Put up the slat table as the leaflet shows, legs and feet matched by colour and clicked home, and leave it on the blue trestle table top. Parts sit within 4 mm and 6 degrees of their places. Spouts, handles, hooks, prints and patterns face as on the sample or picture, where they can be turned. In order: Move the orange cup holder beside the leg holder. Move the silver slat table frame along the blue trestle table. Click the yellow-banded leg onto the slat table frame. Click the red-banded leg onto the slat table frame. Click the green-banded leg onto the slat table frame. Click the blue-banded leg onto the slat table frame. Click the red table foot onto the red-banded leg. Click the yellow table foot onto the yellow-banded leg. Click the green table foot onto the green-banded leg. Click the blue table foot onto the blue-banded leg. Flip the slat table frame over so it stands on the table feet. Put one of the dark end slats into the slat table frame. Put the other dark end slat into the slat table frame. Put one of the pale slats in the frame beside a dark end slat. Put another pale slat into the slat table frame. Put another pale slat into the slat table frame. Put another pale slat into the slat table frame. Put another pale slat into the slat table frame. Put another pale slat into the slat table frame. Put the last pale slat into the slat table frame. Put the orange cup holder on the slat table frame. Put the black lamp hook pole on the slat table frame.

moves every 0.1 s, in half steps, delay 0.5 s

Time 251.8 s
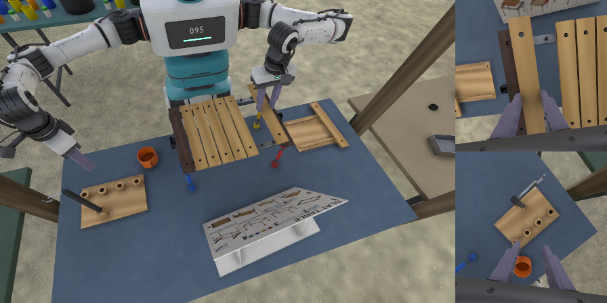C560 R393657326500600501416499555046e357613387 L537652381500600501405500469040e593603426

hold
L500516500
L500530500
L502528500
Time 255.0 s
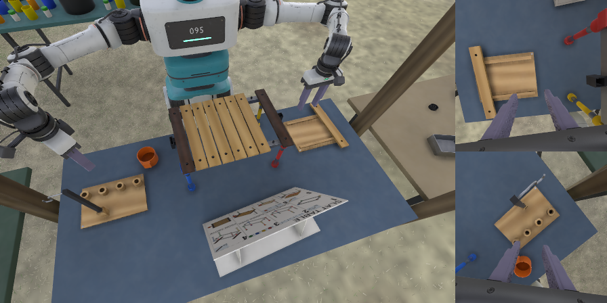C560 R393657326500600501416499555046e357613387 L590670400500600499405499467056e608613471

L583562528
L577556527
L558542521
L539528512
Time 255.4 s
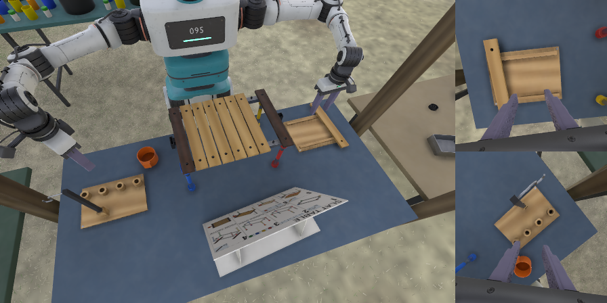C560 R393657326500600501416499555046e357613387 L609684407500600499405499467056e607614482

L519514506502498500500
hold
hold
hold
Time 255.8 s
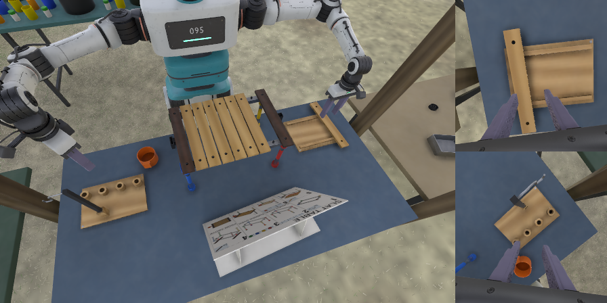C560 R393657326500600501416499555046e357613387 L627697413500600499406500467056e607615485

hold
L502514500
L504530500
L504542500
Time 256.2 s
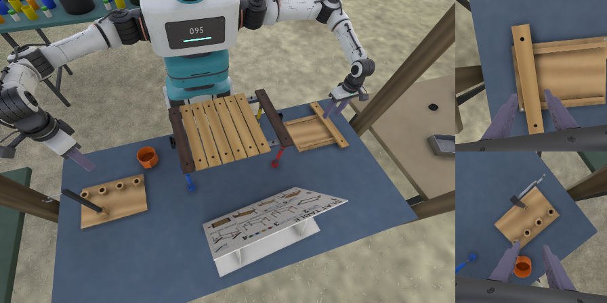C560 R393657326500600501416499555046e357613387 L630700414500600500406500467056e607615484

L502546500
L500540500
L500526500
hold
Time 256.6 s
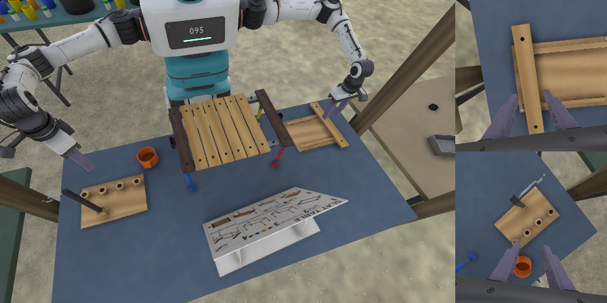C560 R393657326500600501416499555046e357613387 L630702415500600500406500466056e607616484

L500502500
hold
hold
L500500500500500500477
